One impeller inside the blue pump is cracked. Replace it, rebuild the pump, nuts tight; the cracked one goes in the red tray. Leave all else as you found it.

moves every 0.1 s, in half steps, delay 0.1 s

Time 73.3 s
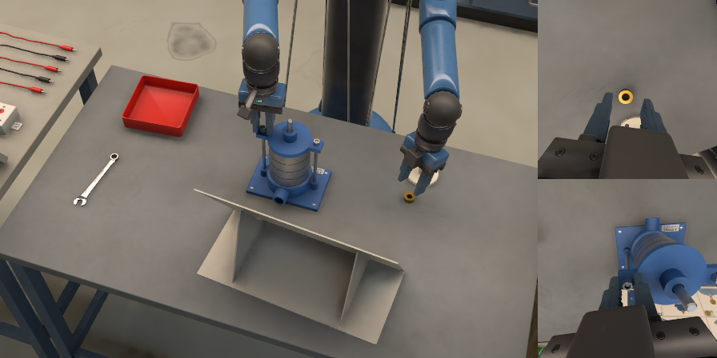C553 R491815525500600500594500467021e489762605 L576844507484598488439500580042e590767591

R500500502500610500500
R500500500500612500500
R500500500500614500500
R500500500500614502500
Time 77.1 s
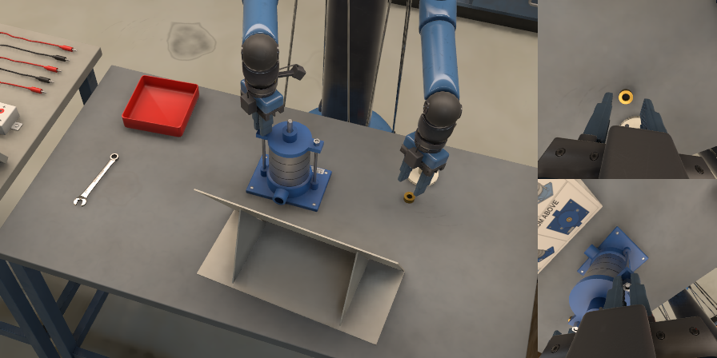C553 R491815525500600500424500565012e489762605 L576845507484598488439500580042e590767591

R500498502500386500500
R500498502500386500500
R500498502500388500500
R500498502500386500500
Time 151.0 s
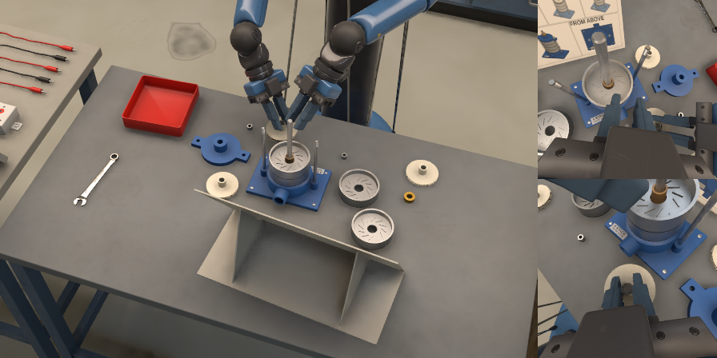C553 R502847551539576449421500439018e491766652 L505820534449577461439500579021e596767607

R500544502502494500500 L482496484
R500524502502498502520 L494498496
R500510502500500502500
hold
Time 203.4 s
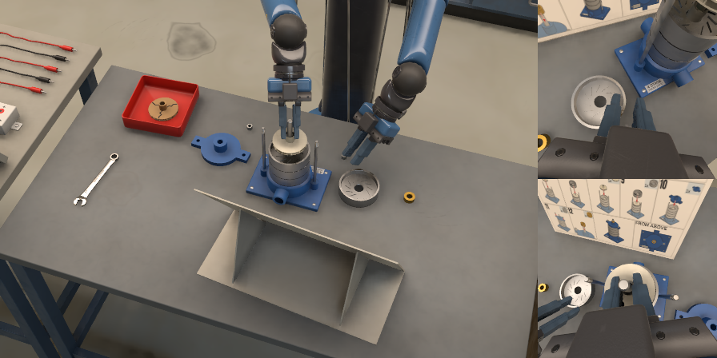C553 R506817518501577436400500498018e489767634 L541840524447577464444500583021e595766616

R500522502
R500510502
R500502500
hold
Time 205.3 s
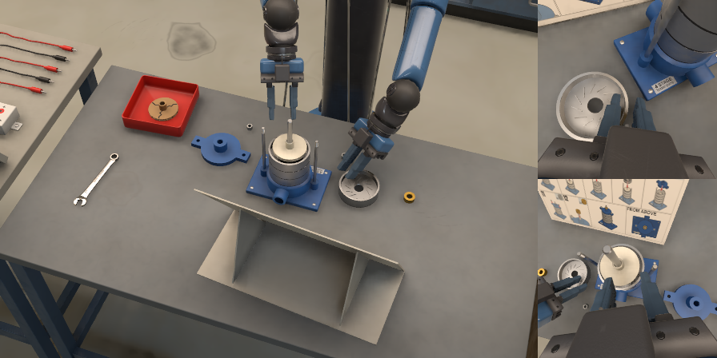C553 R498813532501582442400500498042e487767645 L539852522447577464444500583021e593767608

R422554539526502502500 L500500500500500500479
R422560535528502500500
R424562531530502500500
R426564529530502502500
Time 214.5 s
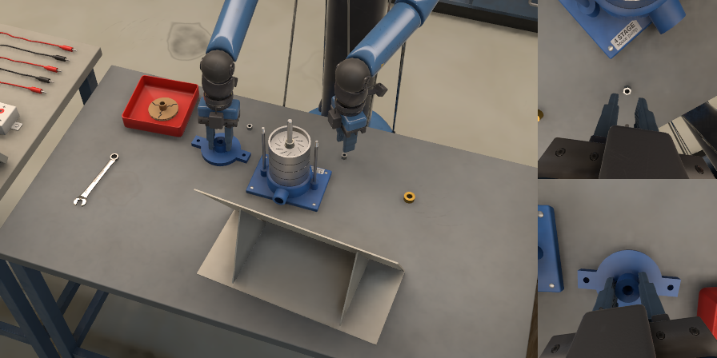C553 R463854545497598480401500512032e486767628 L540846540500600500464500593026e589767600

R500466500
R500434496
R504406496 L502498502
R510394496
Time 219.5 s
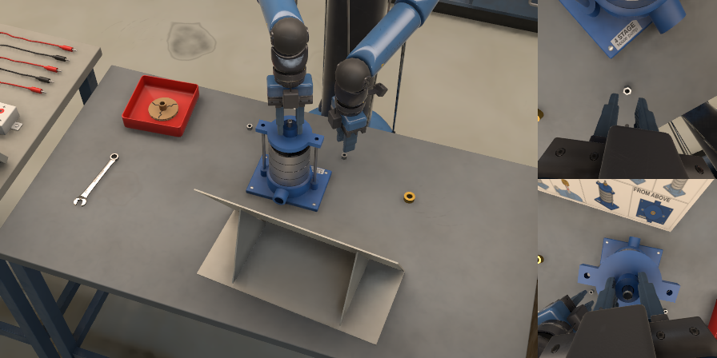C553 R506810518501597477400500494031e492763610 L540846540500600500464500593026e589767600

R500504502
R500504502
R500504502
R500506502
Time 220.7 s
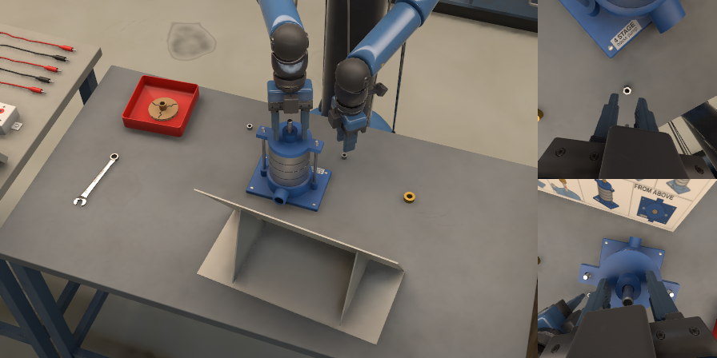C553 R506814519501597476400500494052e492764611 L540846540500600500464500593026e589767600

R500488500 L500512500
R500472500 L500524500
R498458504502496500500 L500538500
R494456514502492500474 L500548500
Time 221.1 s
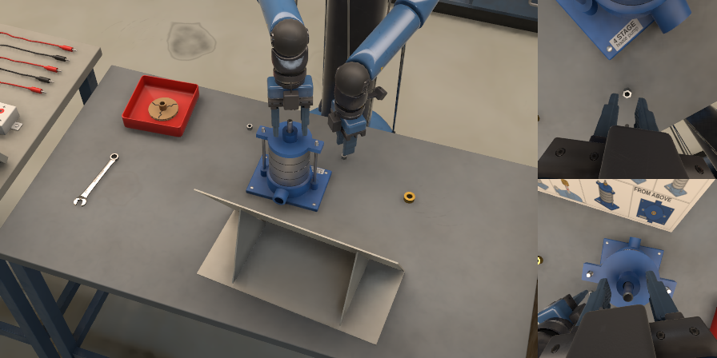C553 R506809519501597476400500494052e492764611 L540850540500600500464500593026e588767599

R480476536504482500500 L500540500
R466502562506468502500 L500526500
R459524578508454502500 L500512502
R455536584510444504500 L500502502500500500474
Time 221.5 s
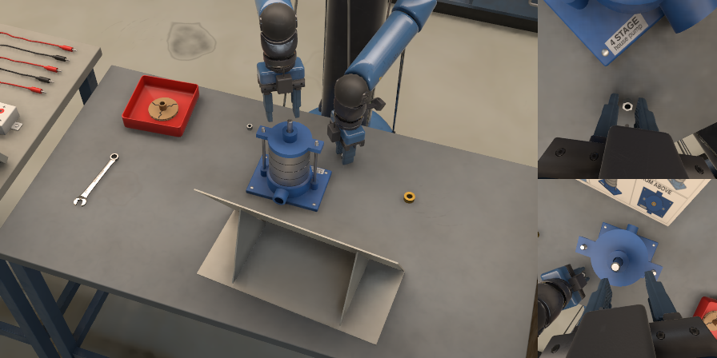C553 R499807531505598481405500470035e490766620 L540858540500600500464500593026e586767597

R457544582510438504500
R461550578510432506500
R461556574510430508500
R463560570508430510500
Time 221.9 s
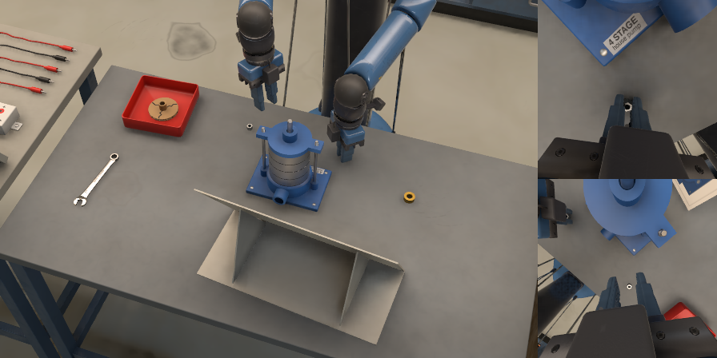C553 R490818549508599492432500427026e488767633 L540858540500600500464500593012e586767597

R465568564506432510500
R466576558506436510500
R472582546504444510500
R478582534502452510500
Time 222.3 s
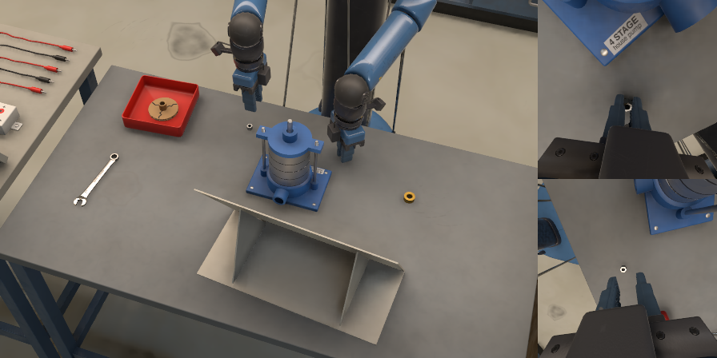C553 R483835561503600499473500404026e489767641 L540858540500600500464500593012e586767597

R486564520500466506500
R494542508500482504500
R500520502500492502500
hold
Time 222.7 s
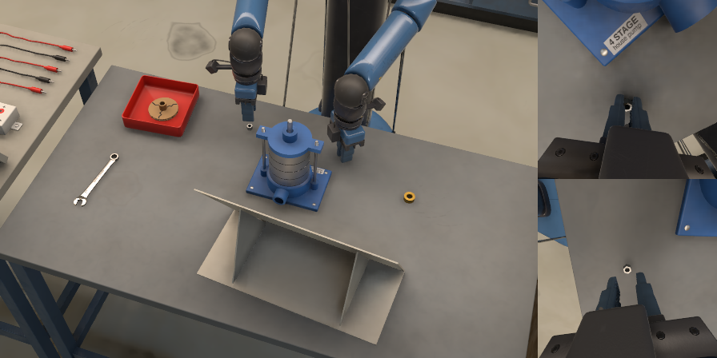C553 R481846564500600500490500400026e489767641 L540858540500600501464500593012e586767597

R500500500
hold
L500498500
L498484498500494500500
L498468498500486500500
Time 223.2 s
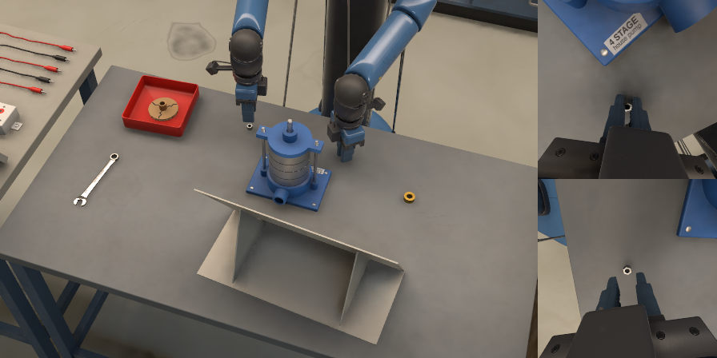C553 R481846564500600500491500400026e489767641 L540856540500600500462500593012e586767597

L494454496500464500500
L488444492500440500500
L486442488500428500500
L486446488500424500500
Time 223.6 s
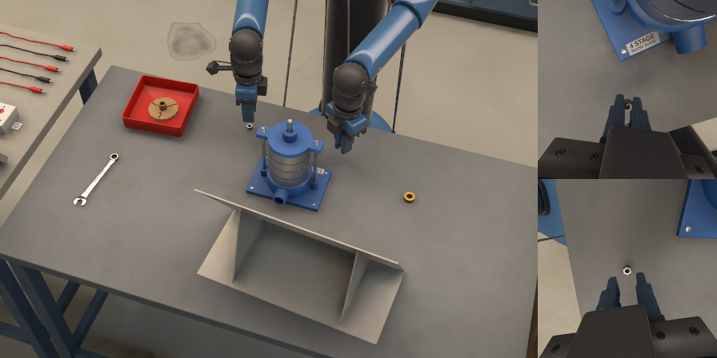C553 R481846564500600500491500400026e489767641 L538845538500600500429500570012e587767598

L486452488500424500500
L486456488500424500500
L486458488500424500500
L488460488500424500500
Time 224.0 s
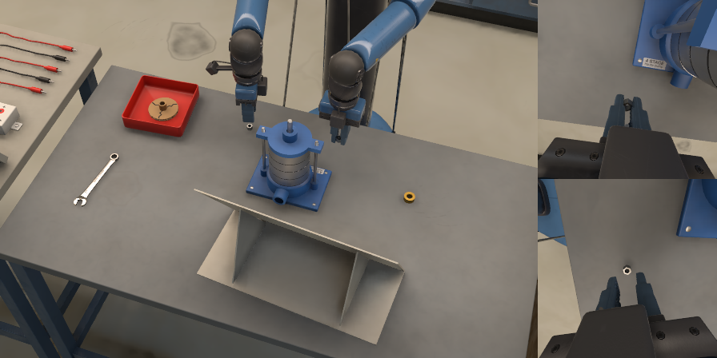C553 R481846564500600500491500400026e489767641 L535836536500600500403500526012e586767597

L488460486500424500500
L486460486500424500500
L486462486502426500500
L486464486500426500500
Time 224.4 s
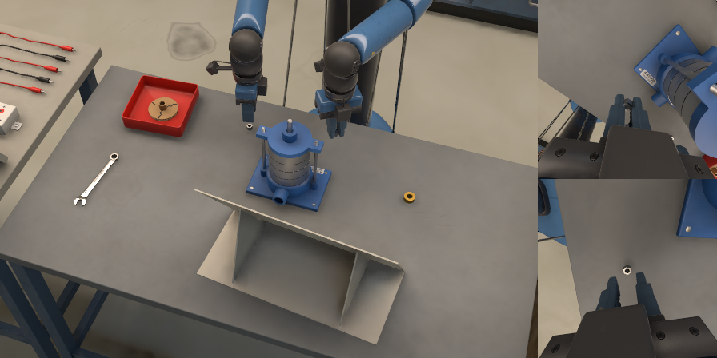C553 R481846564500600500491500400026e489767641 L532826532500600500408500462012e583767594

L486464484500424500500
L486464484500424500500
L484462480500424500500
L484462478500424500500
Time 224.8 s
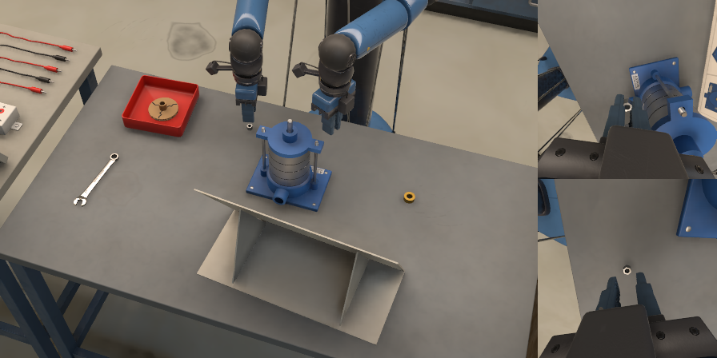C553 R481846564500600500491500400026e489767641 L529819529500600500438500421012e581766591

L482462476500424500500
L480464472500424500500
L476468462500426500500
L476474456500430500500
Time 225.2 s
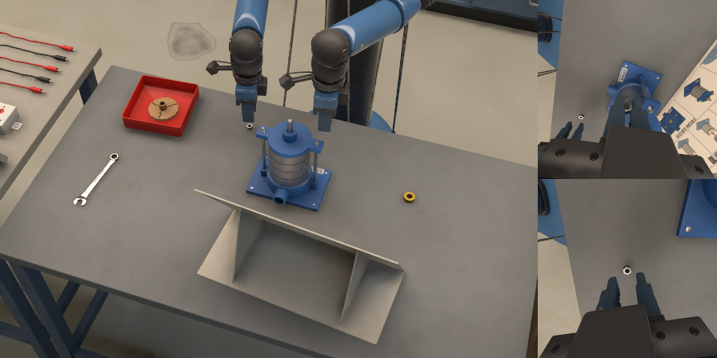C553 R481846564500600500491500400026e489767641 L524810522500600500499500400012e574764583

L480486460500446500500
L486500466500464500500
L492502480500482500500
L498500496498494500500
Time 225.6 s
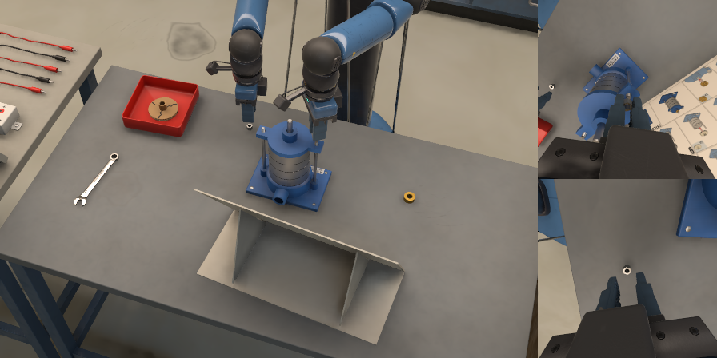C553 R481846564500600500491500400026e489767641 L521809515500600500528500404012e570761577

hold
hold
L500510500
L500520498
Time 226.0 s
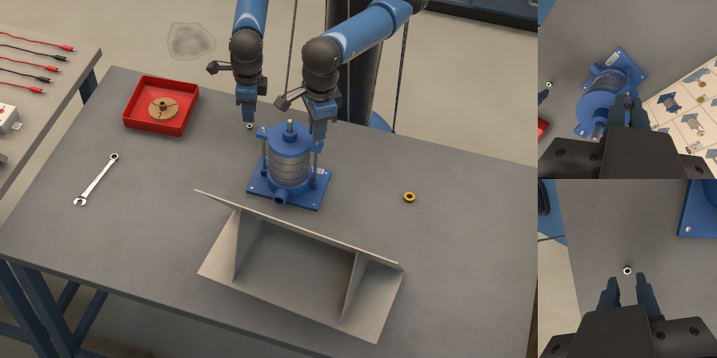C553 R481846564500600500491500400026e489767641 L521810515500600499529499404012e570761577

L500522498
L500518500502500502500
L500514500
L500510500
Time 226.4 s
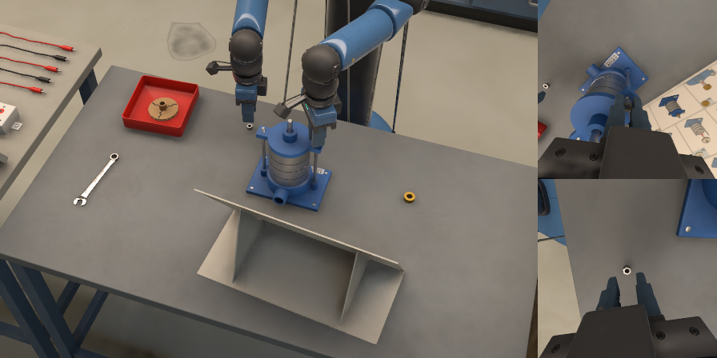C553 R481846564500600500491500400026e489767641 L520814515499600501529501404012e570761577

hold
hold
hold
L500502500498546500500
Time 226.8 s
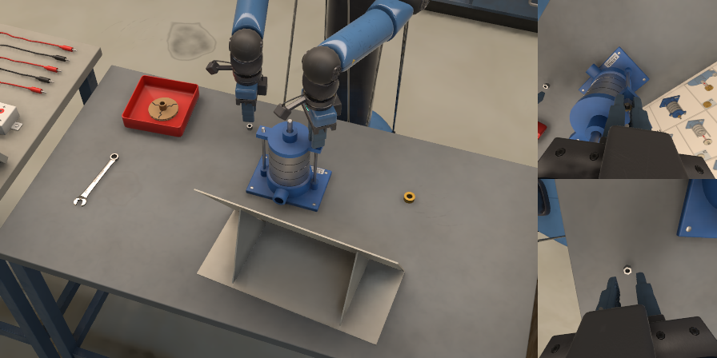C553 R481846564500600500491500400026e489767641 L520814515499600501529501404012e570761577

L500502500498594500500
L500502500498610500500
L500502500500610500500
L500502500500610500500
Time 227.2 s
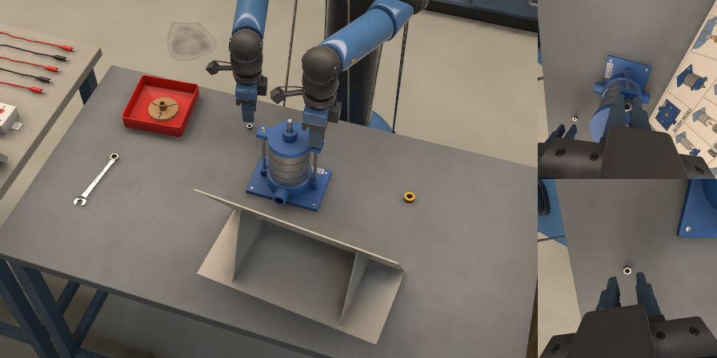C553 R481846564500600500491500400026e489767641 L520814515500600500455500411012e570761577

L500502498500610500500
L502502498500610500500
L502502498498610500500
L500502498498610500500
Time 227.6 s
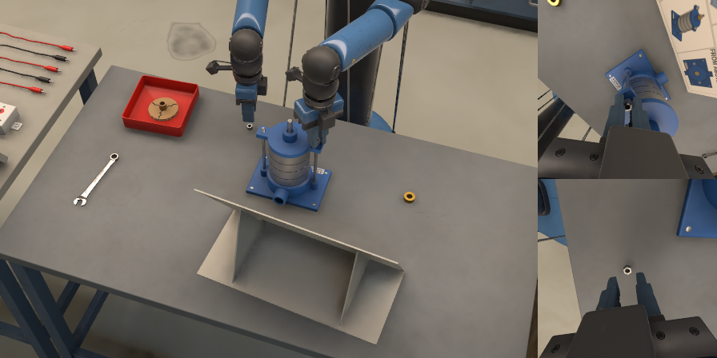C553 R481846564500600500491500400026e489767641 L521814515500600500403500474012e570761577

L500502498500610500500
L500502498500610500500
L500502498500612500500
L500502498500612500500
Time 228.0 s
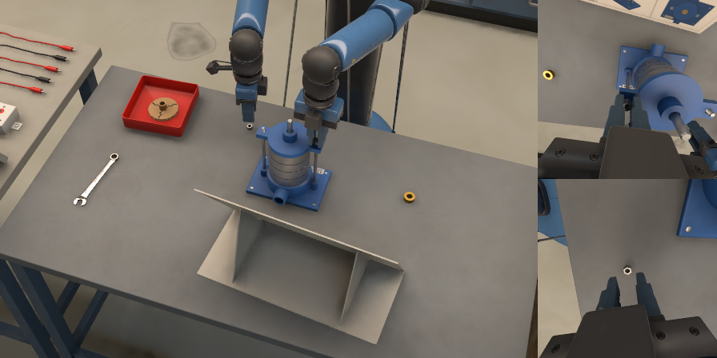C553 R481846564500600500491500400026e489767641 L521814515500600500411500546012e570761577

L500502498500610500500
L500502498500610500500
L500502498500610500500
L500502498500610500500
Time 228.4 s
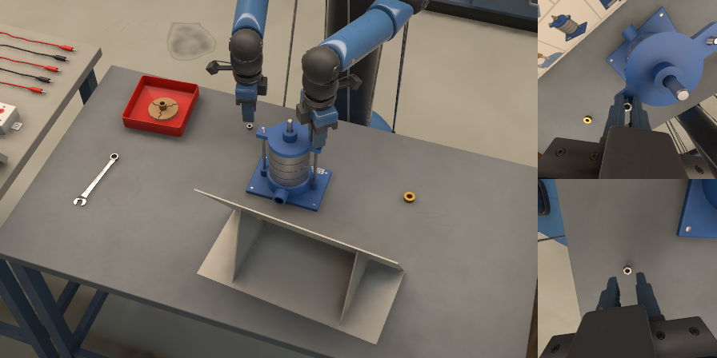C553 R481846564500600500491500400026e489767641 L521814515500600500475500597012e570761577

L500502498500610500500
L498502498500610500500
L498502498500612500500
L498502498500612502500
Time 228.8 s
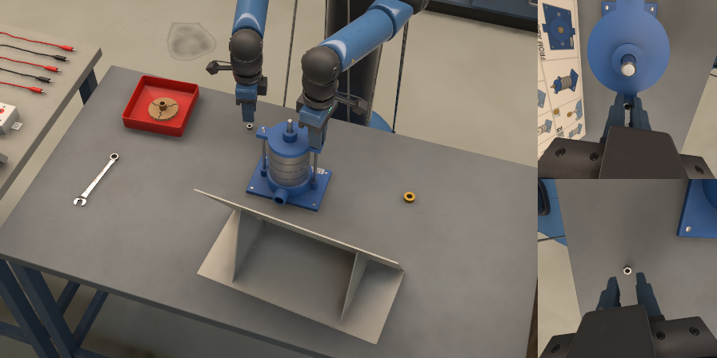C553 R481846564500600500491500400026e489767641 L521814515501600500555500583012e570761577

L498502498500610502500
L500502498500610500500
L500502500500610500500
L500502500500610500500
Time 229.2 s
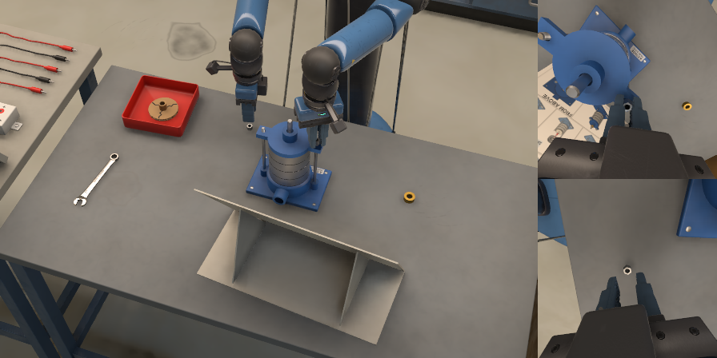C553 R481846564500600500491500400026e489767641 L521814515500600500600500504012e570761577

L500502500500602500510
L500502500500564500509
L500502500500522500500
L500502500500504500500
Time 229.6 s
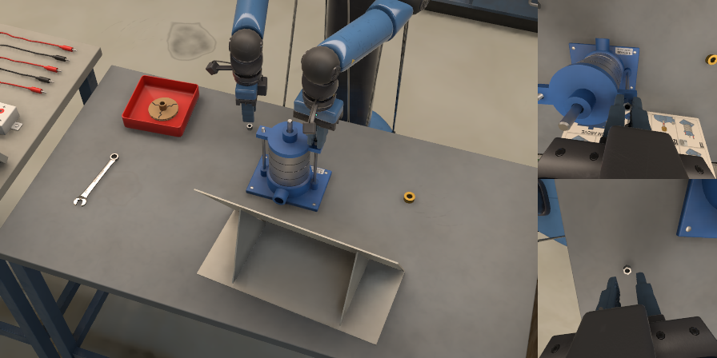C553 R481846564500600500491500400026e489767641 L521815515500600500590500456022e570761577

L500500500500492500500
L500498500500452500500
L500496500500410500500
L500496500500390500500
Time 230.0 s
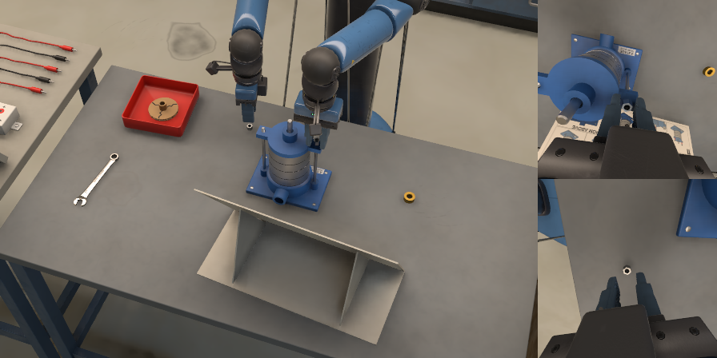C553 R481846564500600500491500400026e489767641 L521814515500600500600500490021e570761577

L500498500500386500500
L500500500500386500500
L500500500500386500500
L500500500500386500500
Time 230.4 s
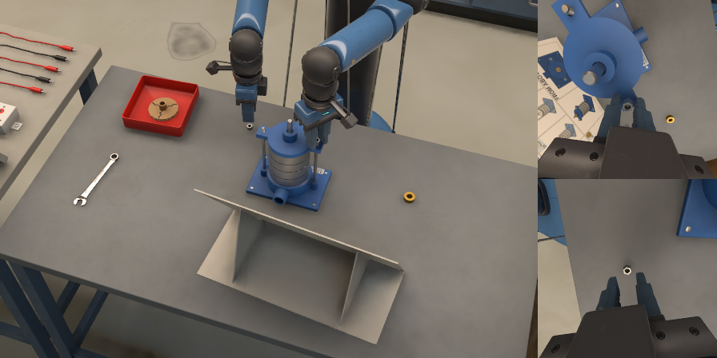C553 R481846564500600500491500400026e489767641 L521814514500600500578500562021e570761577

L500500500500388500500
L500500502500388500500
L500500502500386500500
L500500500500386500500
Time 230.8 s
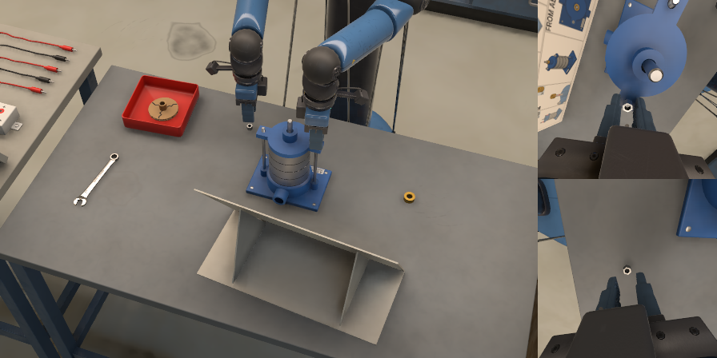C553 R481846564500600500491500400026e489767641 L520814515500600500492500600021e570761577

L500500500500388500500
L500500500500386500500
L500500500500386500500
L500498500502386500500
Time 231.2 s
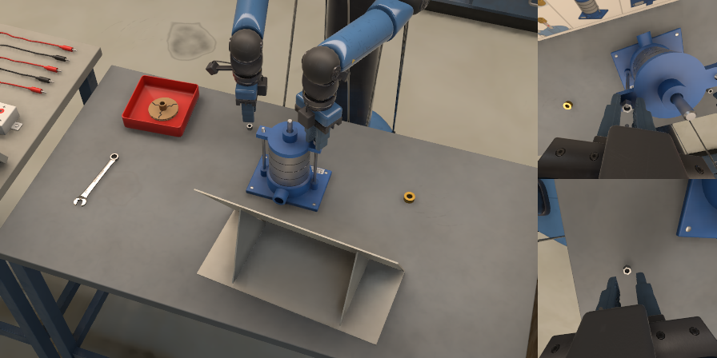C553 R481846564500600500491500400026e489767641 L520815514500600500419500558021e570761577

L500498500502386500500
L500500500500388500500
L500500500500386500500
L500498500500386500500
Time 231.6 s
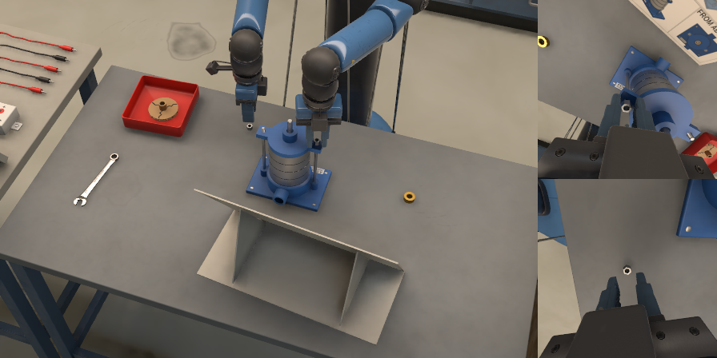C553 R481846564500600500491500400026e489767641 L520814514500600500403500475021e570761577

L500498500500386500500
L500500500500388500500
L500500502500386500500
L500500502500386500500
